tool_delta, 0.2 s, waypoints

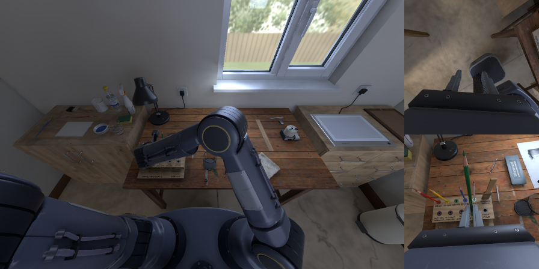R -197 588 382, 0 79 61, 100 -1 1, 6. L -469 497 -18, 0 100 0, 64 0 76, 47. Base. Head 0 50. Camera 780, 0 77 64, 100 0 0

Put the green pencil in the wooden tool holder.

R502430564500507500495 L499500500500500500500 B500501500
